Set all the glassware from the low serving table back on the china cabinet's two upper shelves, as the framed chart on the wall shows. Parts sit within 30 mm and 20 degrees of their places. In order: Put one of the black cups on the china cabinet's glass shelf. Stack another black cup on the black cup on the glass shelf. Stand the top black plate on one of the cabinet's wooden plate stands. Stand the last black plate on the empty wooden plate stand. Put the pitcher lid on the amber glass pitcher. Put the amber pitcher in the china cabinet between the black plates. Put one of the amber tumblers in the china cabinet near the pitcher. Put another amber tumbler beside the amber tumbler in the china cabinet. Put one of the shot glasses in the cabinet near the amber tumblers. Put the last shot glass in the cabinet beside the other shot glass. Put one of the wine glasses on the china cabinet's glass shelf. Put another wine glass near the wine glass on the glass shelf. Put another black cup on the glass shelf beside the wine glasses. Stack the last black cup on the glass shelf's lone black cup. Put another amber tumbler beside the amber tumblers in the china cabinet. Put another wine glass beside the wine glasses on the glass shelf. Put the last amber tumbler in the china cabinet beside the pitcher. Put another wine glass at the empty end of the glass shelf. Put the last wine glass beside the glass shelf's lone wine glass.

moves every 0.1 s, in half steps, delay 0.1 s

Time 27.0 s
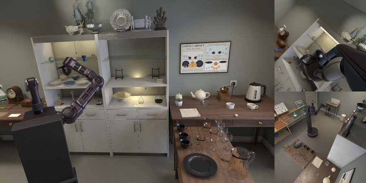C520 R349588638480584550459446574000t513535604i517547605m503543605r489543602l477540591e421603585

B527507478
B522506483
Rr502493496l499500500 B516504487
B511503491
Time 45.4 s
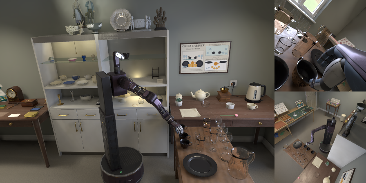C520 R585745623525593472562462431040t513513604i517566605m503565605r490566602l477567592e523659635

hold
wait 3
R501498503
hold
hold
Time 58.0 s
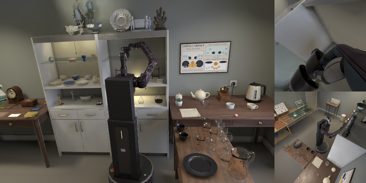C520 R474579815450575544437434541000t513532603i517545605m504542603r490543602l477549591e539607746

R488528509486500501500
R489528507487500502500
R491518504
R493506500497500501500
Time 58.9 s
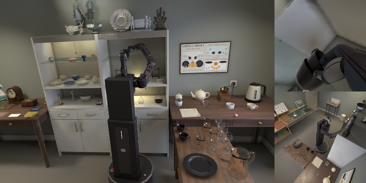C520 R472586817449578536437438547000t513532603i517545605m504542603r489543602l477549591e535609749

R498498496
hold
Rr502494497l500499500
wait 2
R496498495500498500500
R494502494
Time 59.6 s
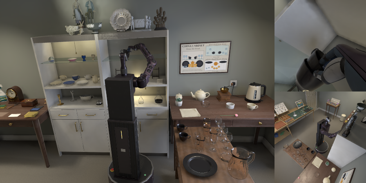C520 R472586817449578536437438547000t513532603i517545605m504542603r490543602l477548591e535609749

R493504496
R495506497
R497498498
hold
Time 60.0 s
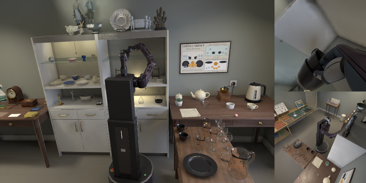C520 R472586817449578535437438546000t513533603i517545605m504542603r490543602l477548591e536610749

hold
hold
R497498498t496524488i499482491r500495497l499498500
hold
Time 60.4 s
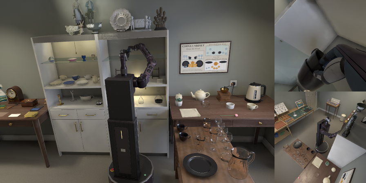C520 R472586817449578535437438546000t513533603i517545605m504542603r490543602l477548591e535610749

R497498498498500499500t497513495i500491496m500497499r500497499l500499500
R497496498t499500500i501500500m500500501r501500500l500501500
Rt500498500i500502500m500502500r500502500l500502500
Rt499496500i500504500m500504500r500504500l501503500
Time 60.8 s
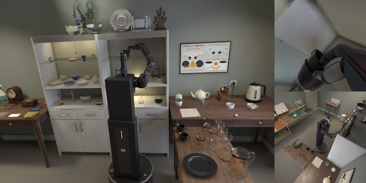C520 R472586817449579534437439547001t514531604i518546605m504543604r490543602l477548592e535609749

Rt499490500i500512500m500510500r500516501l500510500
Rt499486500i500514499m500515501r501511500
R501492494507500504500t500491500i500510499r500508500l500508500
R507480488515502514500i500504500r500505500l500506500
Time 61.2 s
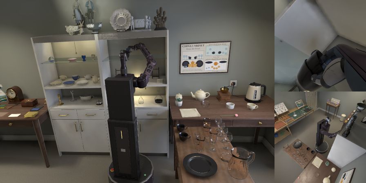C520 R472585817449579535437438547023t513520604i518558605m504554604r490556602l477557592e535609749

R511470465523502520500m499503501r499504500
R510468432525502521500t500500501
R501476401519502516500i500499500
R490488383509500508500e571500447
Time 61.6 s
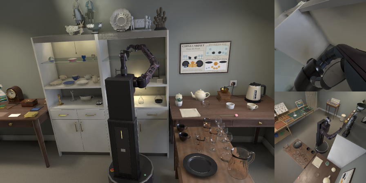C520 R474580809441566546446425538029t513518604i518560605m503559605r489560602l477562592e544613746

R483496379e559486444
R482500380e549482445
R485500396e537482452
R488500418
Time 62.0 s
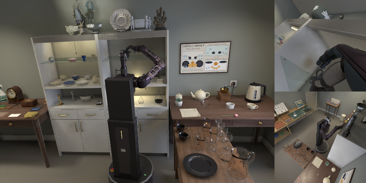C520 R472579785439563548448422536029t513519605i518560605m503559605r489560602l477562592e556612736

R490500450
R493500477
R494500494
hold
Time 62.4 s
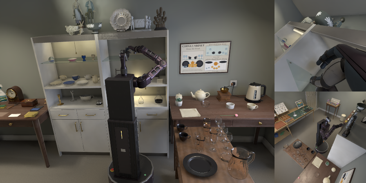C520 R471579776439563548448423536028t513519605i518560605m503559605r489560602l477562592e560610731

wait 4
R497500501
hold
hold
hold
B498499497
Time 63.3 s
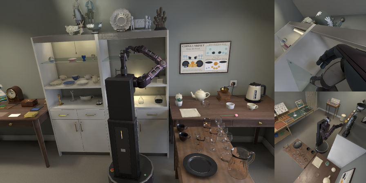C520 R471579777439564548448423536028t513519605i518560605m503559605r489560602l477562592e560610731

B493495490
B486490479
B479485467
R503496488502500501500 B471481456
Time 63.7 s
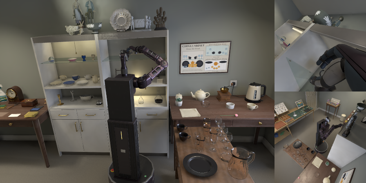C520 R476579773441564550449423539028t513519605i518560605m503559605r489560602l477562592e562610724

B464477446
B459474439
B454471432
B451470427
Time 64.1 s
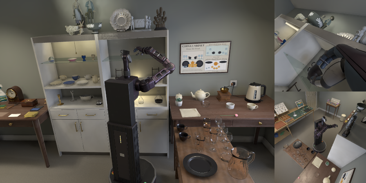C520 R497579750450563559456423546028t513519605i518560605m503559605r489560602l477562592e573610691

B448468423
B446467419
B446467420
B447468421
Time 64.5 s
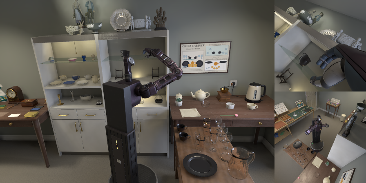C520 R519579714465563569468422555028t513519605i518560605m503559605r489560602l477562592e579610641

B450469425
B453471430
B457473436
B462476444
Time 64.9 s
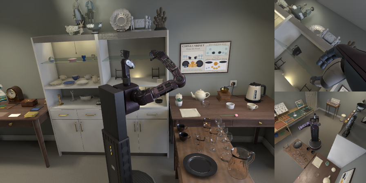C520 R531579676481563575481422560028t513519605i518560605m503559605r489560602l477562592e574610591

B468479452
B476484463
B483489474
B491494485
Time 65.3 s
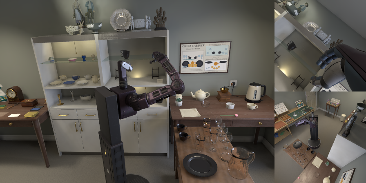C520 R534578652491563577489422562028t513519605i518560605m503559605r489560602l477562592e565610560

hold
hold
hold
hold
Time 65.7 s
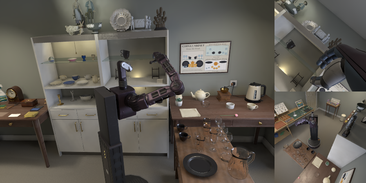C520 R535579651492563577490423563028t513519605i518560605m503559605r489560602l477562592e563610554

hold
hold
R496500502
hold
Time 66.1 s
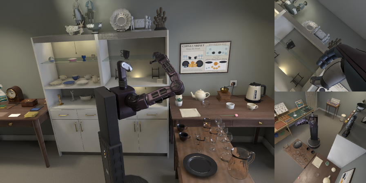C520 R535579650492563577490423562028t513519605i518560605m503559605r489560602l477562592e563610554

hold
hold
R513516489496508502500t500501500
R533536475494516506500t500502500m500499500r500499500l500499500
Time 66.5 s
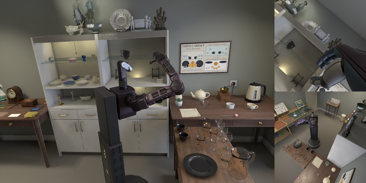C520 R535579650492563577490423563028t513519605i518560605m503559605r489560602l477562592e563610554

R558558457489526510500t500507499i500498500m500498500
R574572446486534515500t500502500i500499500m500499500r500498500l500498500
R586582441484538516500t500506499i500498500m500498500
R591586440484540516500t500499500i500498500r500498500l500498500
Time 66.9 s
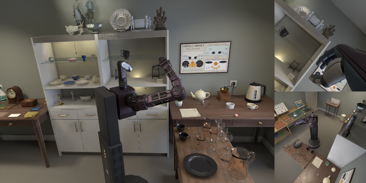C520 R548591641502568573509427568023t513523604i518558605m503558605r489558602l477560592e563615543

R596588440485538514500t500504499
R597586439485536514500t500499500i500498500m500498500r500498500l499498500e475538427
R598586440485536514500t500505499m500498499
R598584440486534512500t500499501i500498500m500498500r500498500l500498500
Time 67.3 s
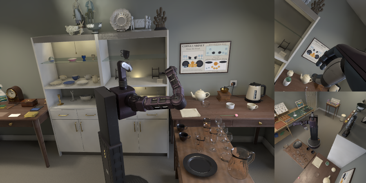C520 R568609628512576564534437569019t513525604i518556605m503556605r489556602l477558592e559624528

R594590439486534512500t500505499i500497499m500498499
R589598436487532513500t500499500i500498500m500499500l500498500
R577604436487532513500t500505499i500497500m500499500r500499500
R569610434488530512500t500498501i500499501m500499501r500499500l500498500
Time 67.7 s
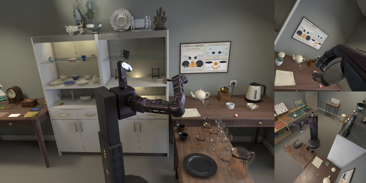C520 R587628615517583554555447564014t513527604i517554605m503554605r489555602l477557592e554631518

R559616435487530511500t500505499i500498500m500499500r500499500
R550620434487530511500t500497501i500501500m501500500r500499500
R541622434487530511500t500499501i501500500m500499500r500499500l500499500
R533622431488530512500t500498501i500499500r500499500
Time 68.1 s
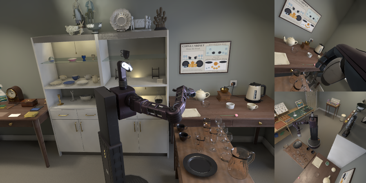C520 R599652601520588543571457555012t513528604i517552605m504553605r489554602l477555592e549638510

R522626432487530513500t500504499i500497500m500498500
R510626432487532513500t499500500i500499500m500499500
R495628430486534512500t500499500
R484626428486534512500i500501500
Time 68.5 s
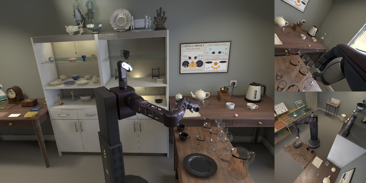C520 R603677587520593531585468542010t513529604i518551605m503552605r489553602l477554592e543642504

R477626428485536514500t500499500
R478626427484538516500r500499500
R479622425484540516500
R480620423483542518500e506516506
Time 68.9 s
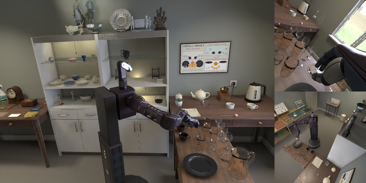C520 R599702571516597517596480521012t513527604i518552605m503552605r489552602l477554592e539644502

R483622427483542518500e514524515
R487620435485538514500e520528521
R490624450488530512500e521542527
R494622466491520507500
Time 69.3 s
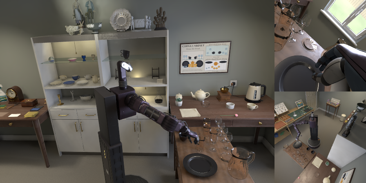C520 R596727556508600503600492496012t513527604i518552605m503552605r489552602l477554592e541649504

R494622483495510504500
R496614495
R497590501
R498564503
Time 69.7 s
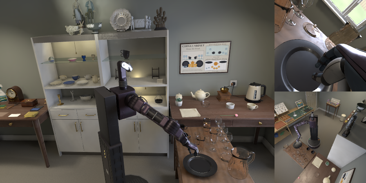C520 R595751553505600500599495490012t513527604i518552605m503552605r489552602l477554592e545660511

R499532502
hold
R499500502
hold
hold
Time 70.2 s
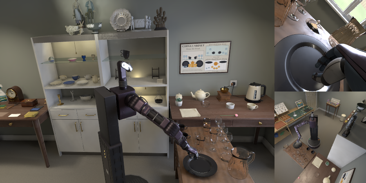C520 R595757553506600500599494490012t513527604i518552605m503552605r489552602l477554592e546666515

hold
hold
R500498500
R502498501
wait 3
R499518502
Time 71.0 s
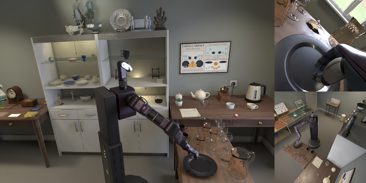C520 R595757553506600500599494490012t513527604i518552605m503552605r489552602l477554592e546666515

R500538500499502502500
R500552500e506532529
R500552500e504530528
R501550498
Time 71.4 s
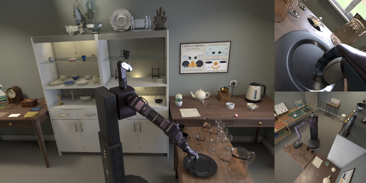C520 R596763553505600500599495489012t513527604i518552605m503552605r489552602l477554592e547670518

R501542498
R500524500
R499508502
hold
